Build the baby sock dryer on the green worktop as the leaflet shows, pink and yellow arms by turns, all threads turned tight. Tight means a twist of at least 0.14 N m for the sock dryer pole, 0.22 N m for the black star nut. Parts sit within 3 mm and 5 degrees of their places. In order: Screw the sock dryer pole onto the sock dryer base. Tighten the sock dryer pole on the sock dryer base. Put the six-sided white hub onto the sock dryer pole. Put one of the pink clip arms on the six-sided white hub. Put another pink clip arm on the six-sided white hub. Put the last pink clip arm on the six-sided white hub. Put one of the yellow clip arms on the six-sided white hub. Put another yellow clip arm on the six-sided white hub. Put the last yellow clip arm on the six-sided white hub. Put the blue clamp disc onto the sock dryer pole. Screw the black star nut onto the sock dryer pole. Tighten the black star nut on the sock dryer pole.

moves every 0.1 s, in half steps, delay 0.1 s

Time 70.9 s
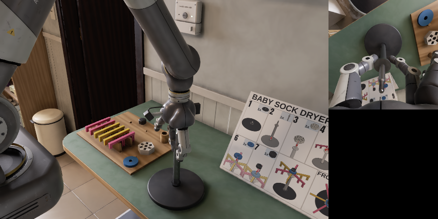C528 R509623419500600499462501593028t500474675i530625657m500524678r470625657e458477386

R500500500500404500500
R498500499500416500500
R498500499500438500500
R500500500500462500500
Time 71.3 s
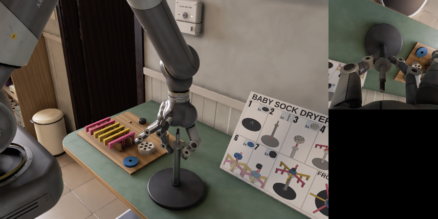C528 R509623419501600499407501537028t500474675i530625657m500524678r470625657e462477379

R500500500500482500500
hold
hold
Rt500503500m500496500
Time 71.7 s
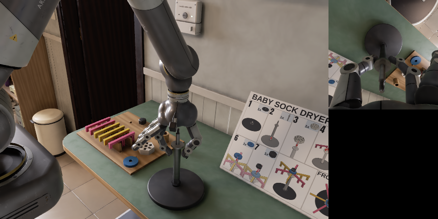C528 R509623419501600500403501525028t500474675i530625657m500524678r470625657e462477379

R500500500500504500500t500504500m500495500
hold
R500500500500502500500t500504500m500495500
Rt500499500m500495500
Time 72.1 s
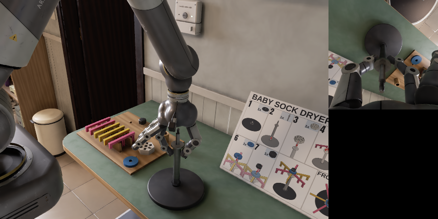C528 R509623419501600500404501526021t500476676i530625657m500520678r470625657e462477379

R500500500500502500500t500499500m500499500
Rt500507498i500497503m500489496r500497503
R500500500500508500500t500515495i500494505m500480491r500493506
R500500500500532500500t500520492i500493506m500472486r500493506e492500515
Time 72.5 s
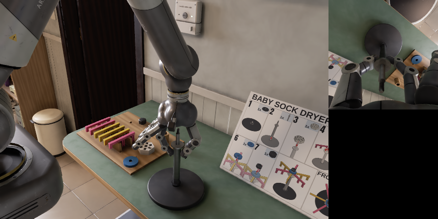C528 R509623419501600500404501528018t500477676i530624658m500518678r470624658e462477379

R500500500500558500500i500492506m500473487r500492506
R501500502500582500500i500492506m500472487r500492506
R500498500500598500500t500518493i500492506r500492506
R500498500500604500500i500492505r500492505
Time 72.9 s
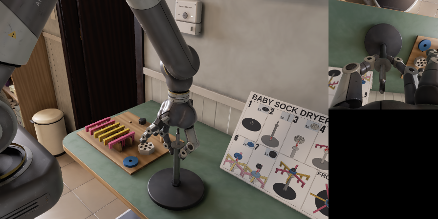C528 R509624419500600499430501572016t500479675i530614665m500517677r470614666e460477383

R501498502500606500500i500492505r500492505
R500498500500606500500i500492505r500492505
R500498500500606500500i500492505r500492505e476504534
R500498500500606500500i500492505r500493504
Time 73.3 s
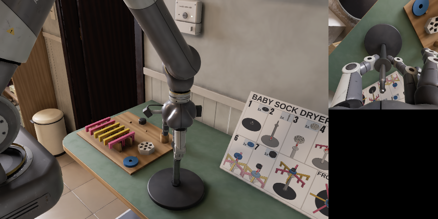C528 R510624419499600500515501599016t500479675i530604672m500517678r470603673e455477390

R500500500500606500500i500492504r500496502
R500500500500606500500
R500498500500606500500r500498500
R500498500498606501500i500497501r500498501
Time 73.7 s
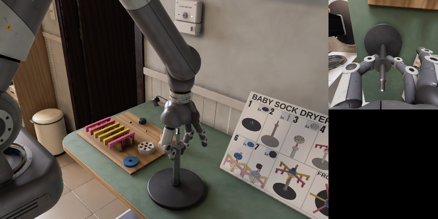C528 R510624419499600500583501555016t500479675i530596676m500517678r470599675e451479397

R500500500500606500500
R500500500500606500500r500497501
R500498500500606500500e472516539
R500500500500606500500
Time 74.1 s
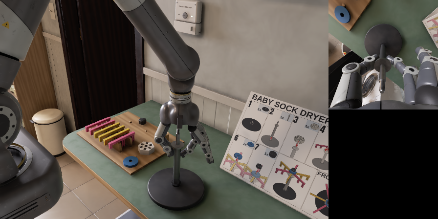C528 R510624419499600501599501486016t500479675i530594676m500517678r470596676e447480402

R498500501500606500500
R498500501500606500500
R498500501500604500500
R498500501500604500500
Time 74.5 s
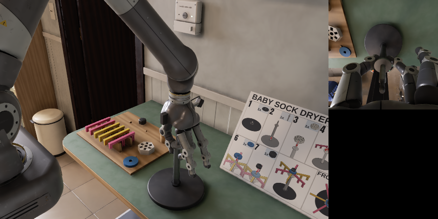C528 R510624418500600501556501417016t500479675i530594676m500518678r470595676e440485411

R498500501500606500500
R498500501500606500500e464540550
R498500501500606500500
R498500501500606500500
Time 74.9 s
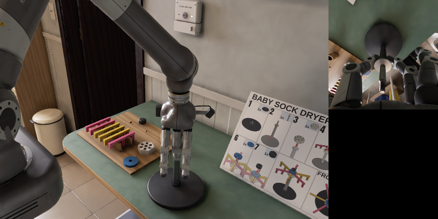C528 R509624418501600500478501402016t500479675i530594676m500518678r470595676e432492421

R498500501500606500500
R498500501500606500500
R498500501500606500500
R498500501500606500500
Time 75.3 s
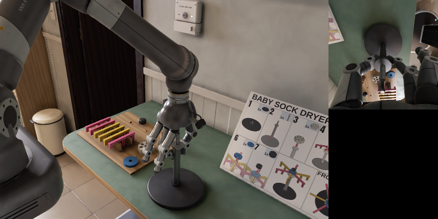C528 R509624419501600500413501451016t500479675i530594676m500517678r470595676e425503431

R498500501500606500500
R499500502500596500500
R501500502500584500500
R500500500500562500500
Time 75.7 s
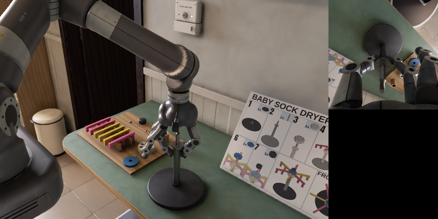C528 R509624419500600499403501525016t500479675i530594676m500517678r470595676e420516439

R498500501500538500500e487536514
R498500501500518500500
hold
hold
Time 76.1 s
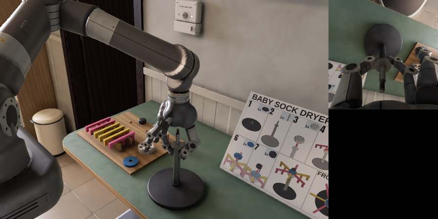C528 R509624419500600499413501550016t500478675i530594676m500517678r470595676e418524442

Rt500514495m500479491
R498500501500496500500t500505499m500493498
Rt500499500m500501500
R498500501500492500500t500498500m500502500
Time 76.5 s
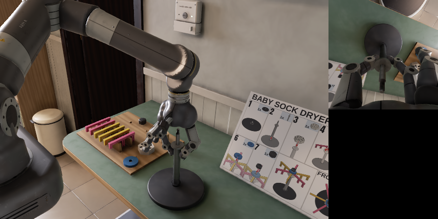C528 R509624419500600499413501549017t500478676i530594676m500518678r470595676e418523442

R500500500500468500500t500497500m500503500
R500500500500442500500t500497500m500503500
R499500498500418500500t500498499
R499500496500400500500i500502499m500503500r500502499
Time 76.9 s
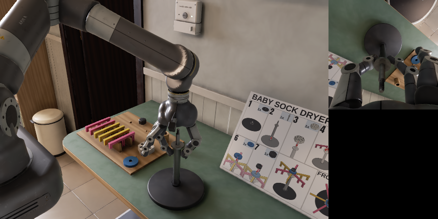C528 R509624419500600499400500509024t500474676i530594676m500521678r470595676e420516439

R501498498500394500500t500500499i500515492m500503500r500515492
R501498498499392498500t500500501i500517491r500517491
R502500499499392498500t500500501i500517490r500517490e524448466
R500500500500394500500i500515489r500515490
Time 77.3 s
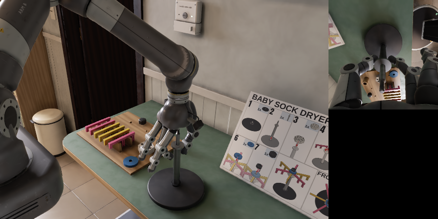C528 R509624419501600500426501432027t500473676i530610668m500524678r470610668e425503431

R502498499500394500500i500513490r500513490
R501498498500394500500i500510492r500510492
R500498500500394500500
R500500500500394500500i500503497
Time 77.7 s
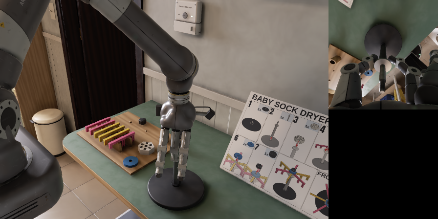C528 R509624419501600501500501400028t500473676i530622658m500524678r470623658e432492421

R500500500500394500500
R502498499500394500500i500502499
R502498499501396502500i500501500
R501500502501394502500e529480463
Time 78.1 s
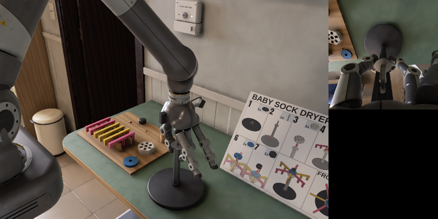C528 R510624419500600501574501432028t500473676i530626656m500524678r470624657e440485411

R501500502500394500500i500499501
R500500500500396500500
R500498500500394500500
R500500500500394500500
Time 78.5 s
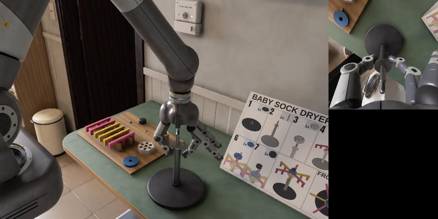C528 R510624419499600500600501509028t500473676i530625657m500524678r470624657e446481403

R500500500500394500500
R498500501500394500500
R500498500500396500500
R500500500500396500500
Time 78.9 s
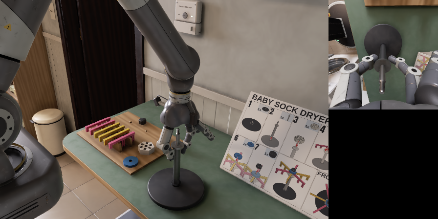C528 R509624419499600500560501580028t500473676i530625657m500524678r470624657e452478395

R500500500500394500500e519494478
R498500501498394501500
R498500501498394501500
R499500498500394500500
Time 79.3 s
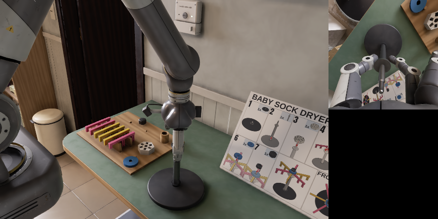C528 R509624419500600499482501598028t500473676i530625657m500524678r470624657e456477390

R499500498501394502500
R499500498501396502500
R500500500500406500500
R500498500500418500500
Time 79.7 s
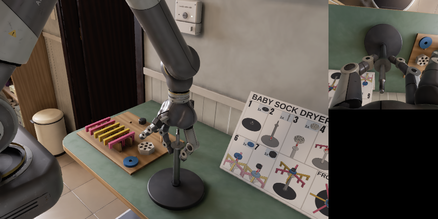C528 R509624419500600499422501562028t500473676i530625657m500524678r470624657e460477384

R500498500500438500500
R499500498500462500500
R499502498500482500500
R498500501
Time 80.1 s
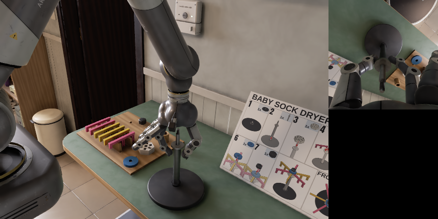C528 R509624419501600499403501525028t500473676i530625657m500524678r470624657e462477380

hold
hold
R500500500500502500500t500505500m500496500
Rm500495500
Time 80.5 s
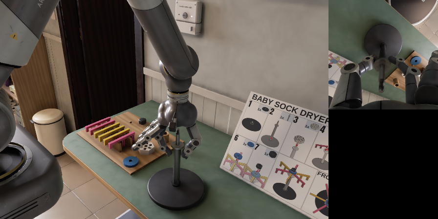C528 R509624419501600499403501525027t500474676i530625657m500524678r470624657e462476380

R500500500500502500500t500506500m500495500
R500500500500504500500t500501500m500495500
Rm500495500
R500500500500502500500t500506498m500493498
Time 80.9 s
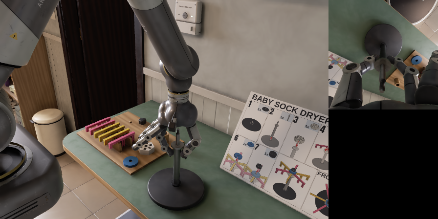C528 R509624419501600499404501527020t500476677i530625657m500519679r470624657e462477380

R500500500500502500500t500516494i500497503m500480491r500495504
R500500500500508500500t500525489i500493506m500469483r500493506
R500500500500530500500t500526488i500492507m500465481r500493506e489500513
R500500500500558500500i500492506r500492506
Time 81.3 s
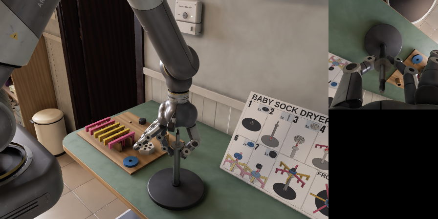C528 R509624419501600499407501537015t500479675i530619662m500517678r470619662e461477382

R498498501500582500500i500492506r500492506
R500498500500598500500i500492506r500492506
R500498500500606500500i500492505r500492505
R498498501499608498500i500492505r500492505
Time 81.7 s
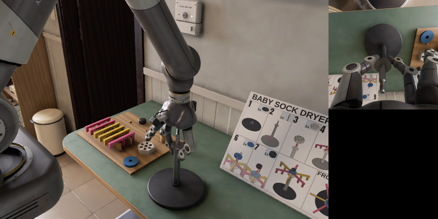C528 R509624419499600499455501589015t500479675i530610669m500517678r470610669e458477387

R500498500499608498500
R500498500500606500500i500494503r500493504e476506534
R500498500500606500500
R500498500500606500500t500525489i500495503
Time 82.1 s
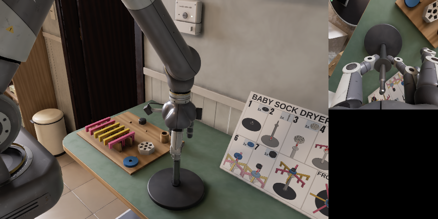C528 R510624419499600500526501596015t500479675i530603672m500517678r470603673e454478392

R500498500500606500500i500495503r500497501
R498500501500606500500
R498500501498606501500i500498501r500497501
R500498500498606501500m500465481r500496502
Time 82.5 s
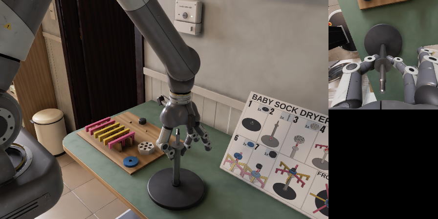C528 R510624419499600500593501536015t500479675i530598675m500518678r470598675e449480400

R500498500500606500500e471514537
R498500501500606500500
R498500501500604500500
R498500501500604500500
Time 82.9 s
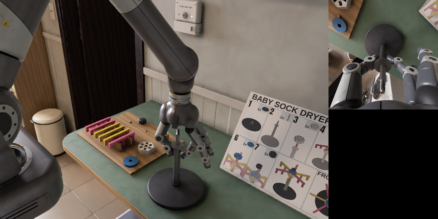C528 R510624419500600501590501456015t500479675i530598675m500518678r470595677e442483408

R500500500500606500500
R498500501500606500500
R498500501500606500500
R498500501500606500500e464538548
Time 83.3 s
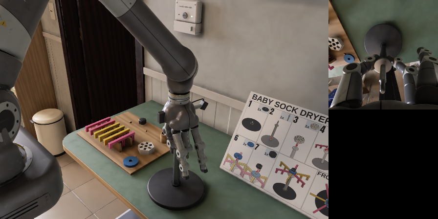C528 R509624419501600501528501404015t500479675i530598675m500518678r470595677e435489417

R498500501500606500500
R498500501500606500500
R498500501500608500500
R498500501502604499500
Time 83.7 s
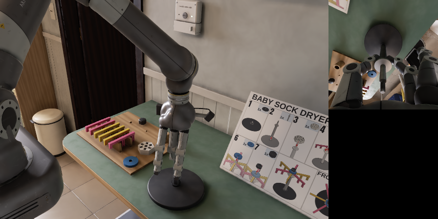C528 R509624419501600500448500415015t500479675i530598675m500518678r470595677e427499428

R498500501502590499500
R498500501500574500500
R498500501500560500500
R500500500500550500500
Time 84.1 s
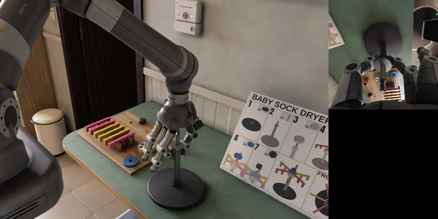C528 R509624419501600500409501459015t500479675i530598675m500517678r470595677e423508434

R499498498500542500500
R499498498500532500500
R499500496500518500500
hold
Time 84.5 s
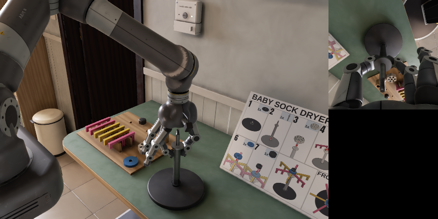C528 R509624419501600499402501481015t500479675i530598675m500517677r470595677e421512436

hold
R500500500
hold
hold
R499500498
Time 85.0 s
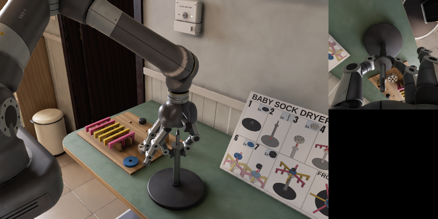C528 R509624419501600499402501482014t500479675i530598675m500517677r470595677e421512437

Rt500521491i500499500m500470485
R499500496t500509497m500487495
R498498494500502500500t500499500i500501500m500501500
Rt500498500i500501500m500502500
Rt500497500m500503500
R501500496t500497500m500504500
Rt500490499i500511494m500511500r500512493
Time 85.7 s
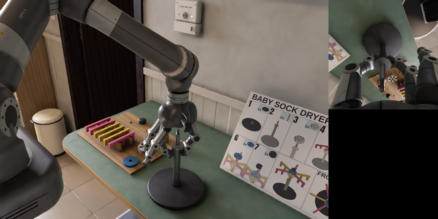C528 R509624419501600499402501482021t500475676i530599675m500520678r470595677e421512437

Rt500485499i500514491m500514500r500517491
Rt500489500i500513491r500520489
Rt500494500i500514489r500518488
Ri500515488
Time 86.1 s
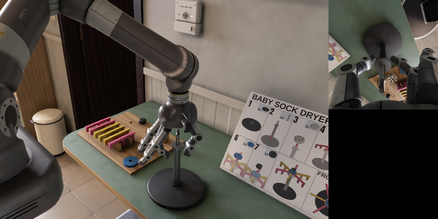C528 R509624419501600499402501482044t500465675i530609670m500532678r470611668e421512437

Ri500515488r500505496
Ri500509492r500505496
R500498500t500497500i500505496m500503500r500505496
R500476500t500490500i500505496m500510500
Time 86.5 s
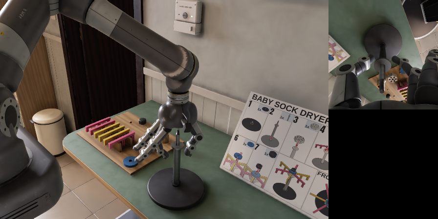C528 R509624419501600499402501482048t500463676i530621660m500534678r470621660e421512437

R500446500
R498412501500498500500i500503497
R497388503500494500500r500501499
R479428537501478502500
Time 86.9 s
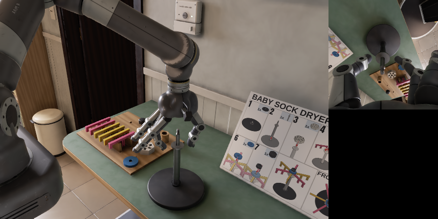C528 R509613419501600500402501482065t500455676i530624657m500543678r470624657e418505433

R458496578499456502500
R449546600498440501500
R447568598499432502500
R447578592499430502500
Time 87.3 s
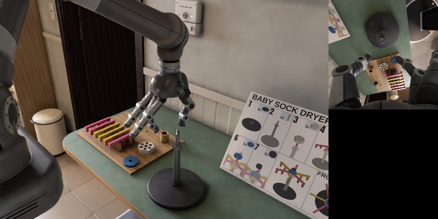C528 R501608433501600499412500453067t500454676i530625657m500544678r470625657e410501430

R450582589501430502500
R451582591501432502500
R454582586500436500500
R460572573500446500500
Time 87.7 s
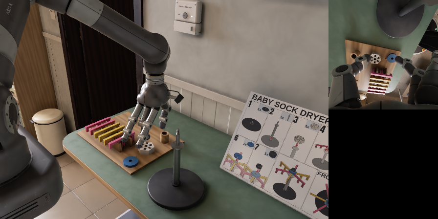C528 R490626453499600497448497414067t500454676i530625657m500544678r470625657e408507434

R466560557502458499500
R476542542502472499500
R485526527502484499500
R493514512502492501500
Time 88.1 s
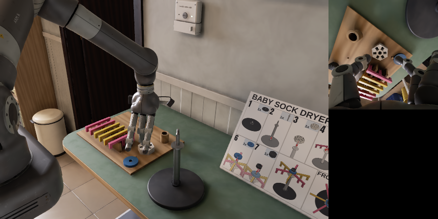C528 R482640468500600497481497402067t500454676i530625657m500544678r470625657e407515438

R499504502
hold
hold
hold
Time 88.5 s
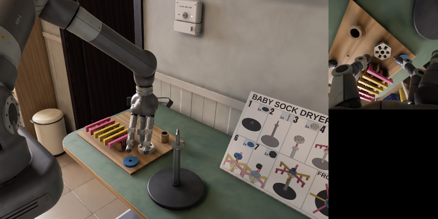C528 R482641468500600498483498401067t500454676i530625657m500544678r470625657e408515438

R500520500
R501538502
R502548501
R502546499
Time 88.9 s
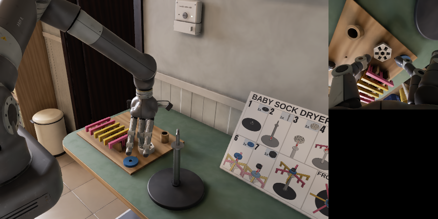C528 R482647469500600497483497401067t500454676i530625657m500544678r470625657e409519440

R499536498500500500500
R499524498
hold
R500502500
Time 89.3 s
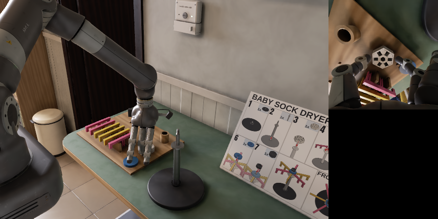C528 R482654469500600497483497402067t500454676i530625657m500544678r470625657e411523441

hold
R500500500
Rt500504500m500496500
Rt500505500
Rm500495500
Rt500505500m500496500
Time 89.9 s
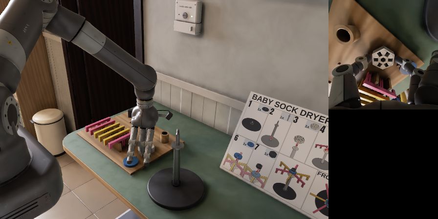C528 R482654469500600497483497401063t500456676i530625657m500542678r470625657e411523442

Rt500505500m500496500
Rt500505500m500496500
Rt500501500m500499500
Rt500503499i500498502m500494499r500498502
Rt500507499i500493506m500488498r500493506
Rt500509498m500484497
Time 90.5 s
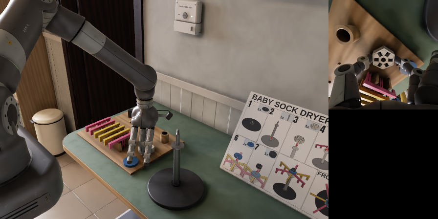C528 R482654469500600497483497401055t500460676i530624658m500538678r470624657e411523442

Ri500492506r500493506
R500496500t500511498i500492506m500485497r500492506
R502472499500498500500i500492506r500492506
R503444497500492500500i500492505r500492506
